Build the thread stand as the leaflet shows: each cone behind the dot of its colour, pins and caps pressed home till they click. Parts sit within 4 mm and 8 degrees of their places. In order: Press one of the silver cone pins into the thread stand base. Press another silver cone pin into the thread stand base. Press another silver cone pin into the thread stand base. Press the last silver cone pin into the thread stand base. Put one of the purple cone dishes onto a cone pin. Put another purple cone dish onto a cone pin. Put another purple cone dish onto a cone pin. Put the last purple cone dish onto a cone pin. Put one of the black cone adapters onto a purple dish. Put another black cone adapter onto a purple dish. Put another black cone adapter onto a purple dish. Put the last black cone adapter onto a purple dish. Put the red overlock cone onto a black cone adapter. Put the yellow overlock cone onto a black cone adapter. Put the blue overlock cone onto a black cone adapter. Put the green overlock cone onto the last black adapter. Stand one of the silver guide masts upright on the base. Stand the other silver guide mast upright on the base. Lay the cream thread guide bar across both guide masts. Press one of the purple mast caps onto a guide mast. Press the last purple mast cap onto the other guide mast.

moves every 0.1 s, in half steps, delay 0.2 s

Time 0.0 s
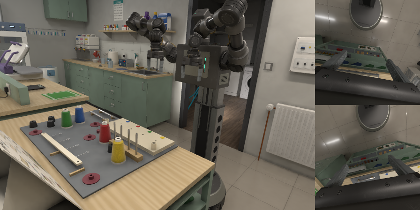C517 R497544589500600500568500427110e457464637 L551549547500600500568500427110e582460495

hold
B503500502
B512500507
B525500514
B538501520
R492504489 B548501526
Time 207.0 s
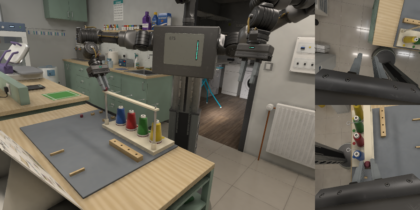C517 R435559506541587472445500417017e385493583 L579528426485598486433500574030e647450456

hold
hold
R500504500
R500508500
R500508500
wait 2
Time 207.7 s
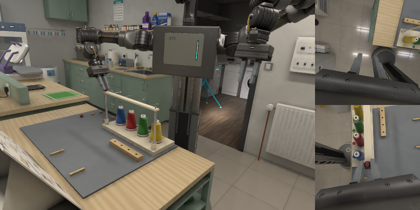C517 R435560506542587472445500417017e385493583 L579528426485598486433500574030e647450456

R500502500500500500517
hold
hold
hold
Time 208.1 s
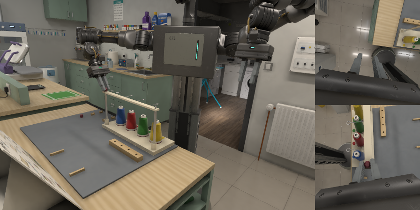C517 R435560506541587472445500417019e385493583 L579528426485598486433500574030e647450456

R500500500
hold
R500486500
R500460500e502486504
R496448496500502500506e503478503
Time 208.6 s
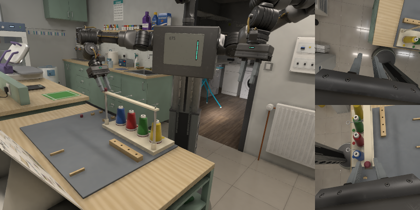C517 R435560506541587472445500417034e385493583 L579528426485598486433500574030e647450456

R491456489500506500500e501484499
R479474475500516500500
R464492459501528499500
R447508443500542500500
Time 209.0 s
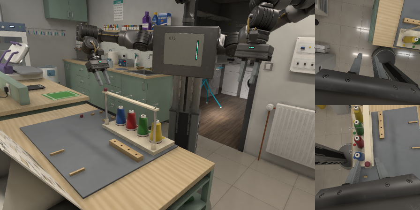C517 R433551505540587471442499419040e385490583 L579528426485598486433500574030e647450457

R432520435500552500500
R427528438500560500500
R428532445500562500500
R433536458499562501500
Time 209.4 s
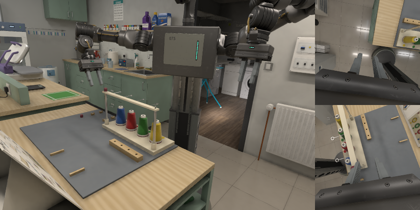C517 R422553493530587460420500440040e384489580 L579528426485598486433500574030e647450457

R434540469499562501500
R437542483499562501500
R442542493499562501500
R446542505501562501500e500500489
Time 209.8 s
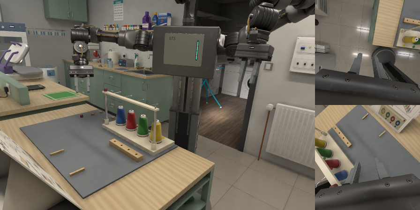C517 R408561485511587451402501479040e384491577 L579528426485598486433500574030e647450457

R450544516501562501500
R455544529499562501500
R459548541499562501500
R463546553500562500500
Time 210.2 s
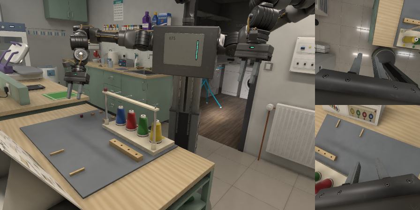C517 R397570486489587452403500523040e384492575 L579528426485598486433500574030e647450456

R466546564500562500500
R472546575501560501500
R477548587501560501500 L500500500
R480548596500560500500
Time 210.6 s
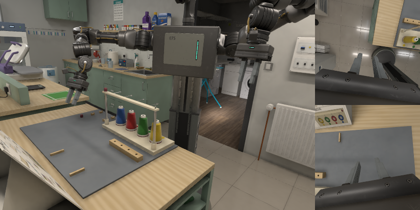C517 R390579498469587461422501562040e384495576 L579528426485598486433500574030e647450456

R483548604500560500500e503526514
R489544609501556501500e502522510
R494544614501554501500
R497536601500546500500
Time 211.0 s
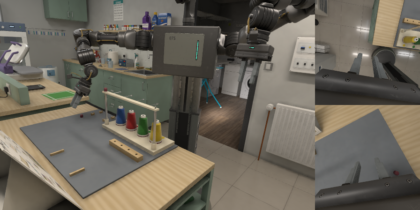C517 R386589518456587477454500589040e384499579 L579528426485598486433500574030e647450456

R500532589500538500500
R500522568501528501500
R501514544501518501500
R500506521
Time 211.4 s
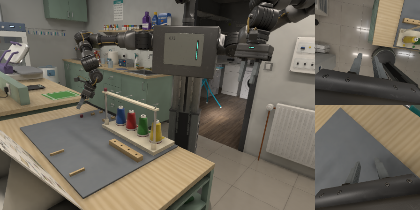C517 R385596537451587491483500598040e384501582 L579528426485598486433500574030e647450456

R500502508501504499500
hold
R501500499500500500500
hold
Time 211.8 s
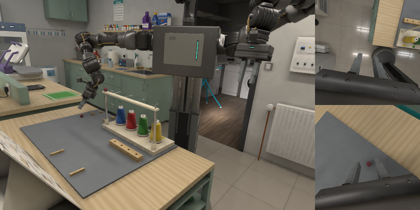C517 R385598542450587495489500599040e385502583 L579528426485598486433500574030e647450456

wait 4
R500502500
hold
hold
hold
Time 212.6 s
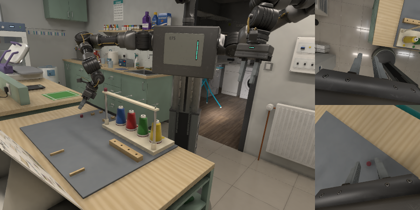C517 R385598542450587494489500599040e385502583 L579528426485598486433500574030e647450456

R499526499
R499550499
R497558500e498522490
R499552499
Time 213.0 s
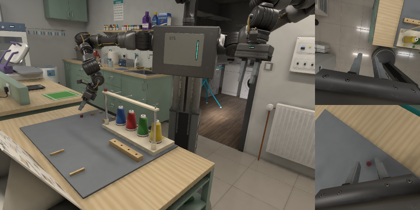C517 R385603541450586495489500599040e384503581 L579528426484598486433500574030e647450456

R500538500
R500522500
R501510501
hold
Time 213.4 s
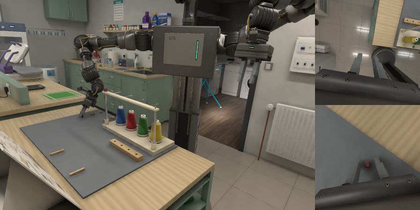C517 R385611541450586495489500599040e384507578 L579528426485598486433500574030e647450456

hold
R500500500500500500460
hold
hold
hold
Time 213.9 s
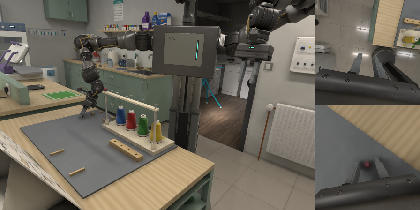C517 R385612541450586494489500599040e384507578 L579528426485598486433500574030e647450456

hold
hold
hold
hold
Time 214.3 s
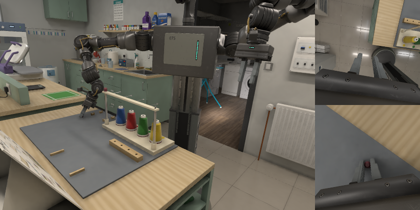C517 R385612541450586495489500599017e384507578 L579528426485598486433500574030e647450456

R501472496
R504444493
R505430488500498500500
R507436487
R506452484500498500500
